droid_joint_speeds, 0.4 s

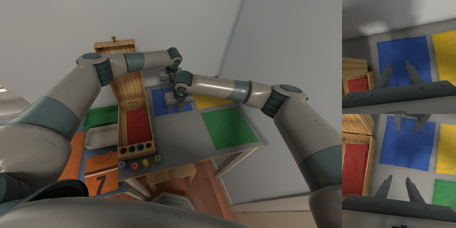R joints 75 12 -89 99 63 -81 65, 596 72 103, 21 15 -97, 38 -92 -6, 49. L joints 81 19 -93 70 -111 81 -103, 773 143 104, 22 14 -97, 38 -92 -5, 49. Torso joints 905. Base. Head 10 52. Camera 132 13 676, 60 11 -79, 17 -98 0

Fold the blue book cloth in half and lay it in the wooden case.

[-0.05, -0.15, -0.08, -0.48, -0.09, 0.21, -0.23, 0.58, -0.11, -0.21, 0.02, -0.67, 0.01, -0.31, -0.41, 0.59, -0.002, 0.000, 0.000, 0.000, 0.00, 0.00]
